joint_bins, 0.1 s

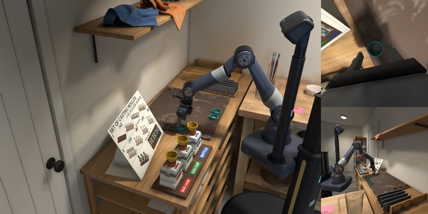R joints -44 43 79 -4 48 19, 454 361 67, 16 8 -98, 46 -89 0, 72. Torso joints 511. Base. Camera -743 1324 1050, 72 -49 -50, -57 -82 -1

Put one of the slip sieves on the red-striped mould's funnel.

128 131 128 128 125 128 171 128 128 128 128
